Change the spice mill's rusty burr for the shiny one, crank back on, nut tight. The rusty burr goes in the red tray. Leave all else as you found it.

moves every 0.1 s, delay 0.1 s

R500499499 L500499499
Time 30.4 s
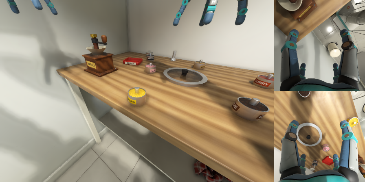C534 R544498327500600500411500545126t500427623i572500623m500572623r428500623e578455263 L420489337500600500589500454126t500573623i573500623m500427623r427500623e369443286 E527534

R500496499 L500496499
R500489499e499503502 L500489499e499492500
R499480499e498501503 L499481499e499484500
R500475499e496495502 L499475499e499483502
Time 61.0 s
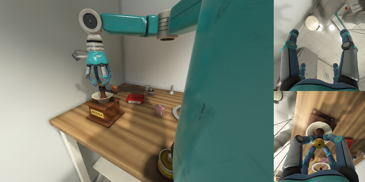C523 R460532346500600500575500566033t500477623i523500623m500523623r477500623e531477360 L384494156500600500552500585126t500573623i573500623m500427623r427500623e430451101 E441522

R501498500500500500500t500505500i495500500m500496500r504500500
Rt500505500i495500500
Rt500505500i495500500m500496500r504500500
R501499500500496500500t500500499i499500500m500501500r504500500
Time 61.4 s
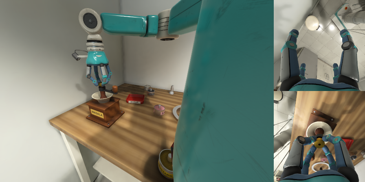C523 R460532346500600500575500566026t500481624i520500624m500521623r480500623e531477360 L384494156500600500552500585126t500573623i573500623m500427623r427500623e430451101 E441522

R501499500500477500500t500502499i497500499m500498499r501500500
R501499500500456500500t500508497i489500495m500490496r509500496
R501499500500446500500t500514494i481500490m500482491r516500491e499498500
R501499500501444500500t500512494i483500491m500484493r516500492
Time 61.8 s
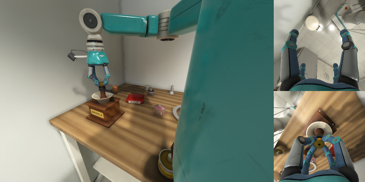C523 R460532346500600500530500595023t500482623i518500623m500519622r481500623e531477360 L384494156500600500552500585126t500573623i573500623m500427623r427500623e430451101 E441522

R501498500501444500500t500512494
R501498500500444499500t500513494i482500491m500484492r516500492
R501498500500444499500t500513493i481500490m500482491r517500491
R501498500500444500500t500515493i479500489m500480490r520500490
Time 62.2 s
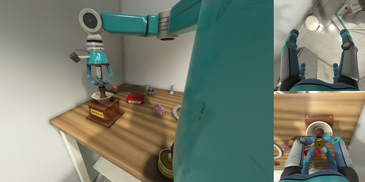C523 R460532346500600500450500587023t500482623i518500623m500519622r481500622e531477360 L384494156500600500552500585126t500573623i573500623m500427623r427500623e430451101 E441522

R500498500500443500500t500515492i479500488r520500489e499497500
R500498500501443500500m500480489
R500498500501444500500t500516492i478500488r521500489
R500498500500444500500
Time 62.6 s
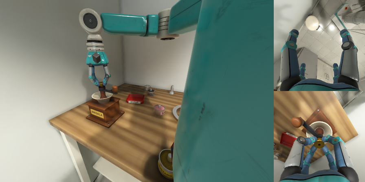C523 R460532346500600500401500511022t500483623i518500623m500518622r482500622e532477360 L384494156500600500552500585126t500573623i573500623m500427623r427500623e430451101 E441522

R500498500500443499500
R500498500500444500500
R500498500500444500500
R500498500501444500500e499497500
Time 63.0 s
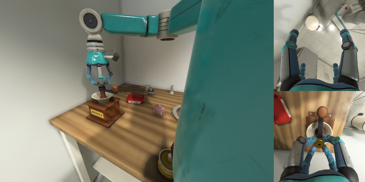C523 R460532346500600500419500442022t500483623i518500623m500518622r482500622e532477360 L384494156500600500552500585126t500573623i573500623m500427623r427500623e430451101 E441522

R500498499501444500500
R500498499500443500500
R500498499500443500500
R500498499500444500500
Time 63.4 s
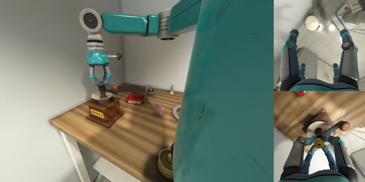C523 R460532346500600500489500401022t500483623i518500623m500518622r482500622e532477360 L384494156500600500552500585126t500573623i573500623m500427623r427500623e430451101 E441522

R500498499500444500500
R500498499501444500500
R500498499501444500500e499497500
R500498499500443499500
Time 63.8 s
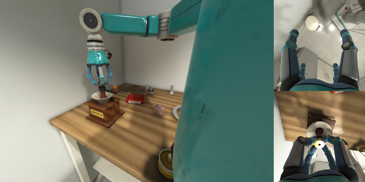C523 R460532346500600500565500424022t500483623i518500623m500518622r482500622e532477360 L384494156500600500552500585126t500573623i573500623m500427623r427500623e430451101 E441522

R500498499500443499500
R501498499500447500500
R501498499500467500500
R501498499500488500500
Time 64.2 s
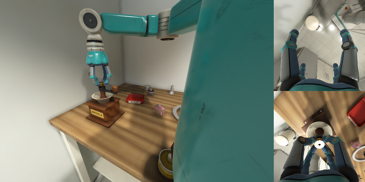C523 R460532346500600500599500485022t500483623i518500623m500518622r482500622e531477360 L384494156500600500552500585126t500573623i573500623m500427623r427500623e430451101 E441522

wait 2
Rt500512494i483499492m500484493r516499492
Rt500504498i494500498m500494498r506500498
Rt500499500i501500500m500501500r499500500
R501498499500503500500t500498500i502500500m500502500r498500500
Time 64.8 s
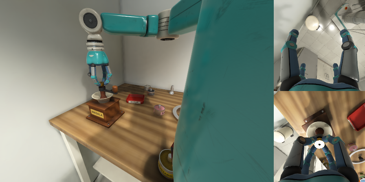C523 R460532346500600500599500485024t500481623i519500623m500519623r481500623e531477360 L384494156500600500552500585126t500573623i573500623m500427623r427500623e430451101 E441522

R501498499500523500500t500497500i503500500m500503500r497500500
R501499499500544500500t500497500m500503500r497500500
R501499500500553500500i502500500r498500500e499499500
R500499500500556501500m500500499
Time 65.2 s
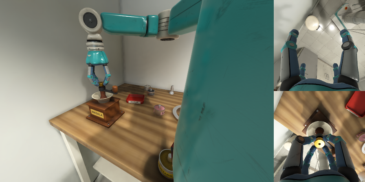C523 R460532346500600500578500437031t500478623i522500624m500522623r478500623e531477360 L384494156500600500552500585126t500573623i573500623m500427623r427500623e430451101 E441522

R500498500500557501500t500499500m500500499
R501499500500556500500i501500499m500501500r499500500
R501499500500556500500t500499500e499498500
R500499500500556500500i501500500m500501501
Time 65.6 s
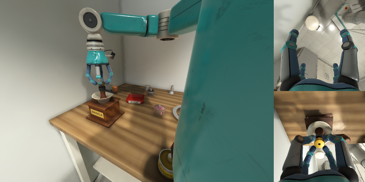C523 R460532346500600500506500400032t500477623i523500623m500523622r477500623e531477360 L384494156500600500552500585126t500573623i573500623m500427623r427500623e430451101 E441522

R500498500500556501500
R501499499500557501500
R501499499500556501500
R501499500499556500500e499498500
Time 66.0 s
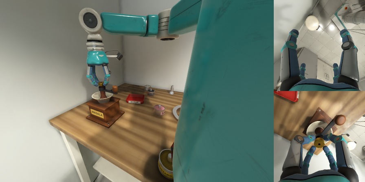C523 R460532346500600500424500436033t500477623i524500623m500523623r477500623e532477360 L384494156500600500552500585126t500573623i573500623m500427623r427500623e430451101 E441522

R500499500499557500500
R500498500500557501500
R501498499500556501500
R501498500500556500500
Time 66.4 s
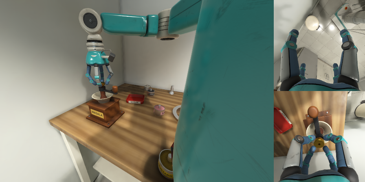C523 R460532346500600500401500514033t500477623i524500623m500523623r477500623e532477360 L384494156500600500552500585126t500573623i573500623m500427623r427500623e430451101 E441522

R501499500500556500500
R500499500500556500500e499498500
R501499499500556501500
R501498500500556501500
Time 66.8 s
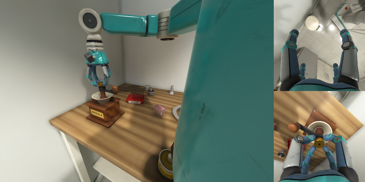C523 R460532346500600500436500576033t500477623i524500623m500523623r477500623e531477360 L384494156500600500552500585126t500573623i573500623m500427623r427500623e430451101 E441522

R501499500499556501500
R500499500499556501500
R500499499500556500500e499498500
R501499499500556500500
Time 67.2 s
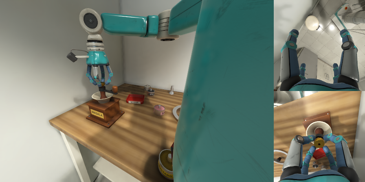C523 R460532346500600500513500599033t500477623i524500623m500523623r477500623e531477360 L384494156500600500552500585126t500573623i573500623m500427623r427500623e430451101 E441522

R501498499500556501500
R501499500500552501500
R500499500500533500500
R500499500500513500500
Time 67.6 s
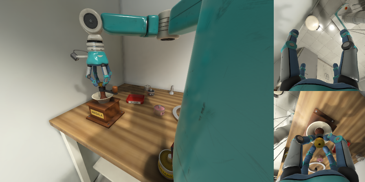C523 R460533346500600500573500568033t500477623i524500623m500523623r477500623e531477360 L384494156500600500552500585126t500573623i573500623m500427623r427500623e430451101 E441522

hold
hold
Rt500505500i495500500m500496500r503500500
R501499499500500500500t500506500m500495500r504500500
Ri494500500r504500500
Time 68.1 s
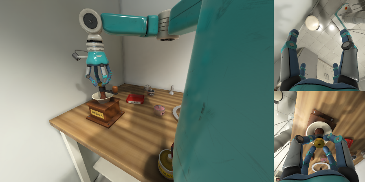C523 R460533346500600500575500566027t500480623i521500623m500521623r479500623e532477360 L384494156500600500552500585126t500573623i573500623m500427623r427500623e430451101 E441522

R501499500500496500500t500506500i494500500m500495500r504500500
R501498500500476500500t500501499i499500499m500500499r505500500
R501499500500456499500t500505498i494500497m500495498r504500498e499498500
R501499500500446499500t500511494i485500492m500486493r513500493
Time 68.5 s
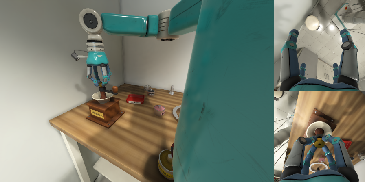C523 R460532346500600500557500582026t500481624i520500624m500520623r481500624e531477360 L384495156500600500552500585126t500573623i573500623m500427623r427500623e430451101 E441522

R500498500500444500500t500516492i478500489m500479490r519500490
R500498500500443500500t500512494i483500492m500484493r515500493
R501498500501443500500t500512494
R501498500501444500500r515500493
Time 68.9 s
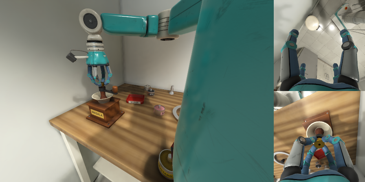C523 R460533346500600500478500598023t500482623i518500623m500519623r482500623e531477360 L384494156500600500552500585126t500573623i573500623m500427623r427500623e430451101 E441522

R500498500500444500500e499498500
R500498500500443499500
R500498500500444500500
R500498500500444500500t500513494i483500492m500483492r516500492
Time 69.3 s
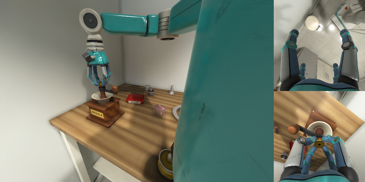C523 R460532346500600500409500541023t500482623i518500623m500519623r482500623e531477360 L384494156500600500552500585126t500573623i573500623m500427623r427500623e430451101 E441522

R500498500500443500500t500514493i482500491m500482491r517500491
R500498500501443500500t500515492i480500489m500480490r519500490
R500498499501444500500t500516492i479500488m500479489r520500489e499498500
R500498499500444499500t500517491i478500487m500478488r521500488
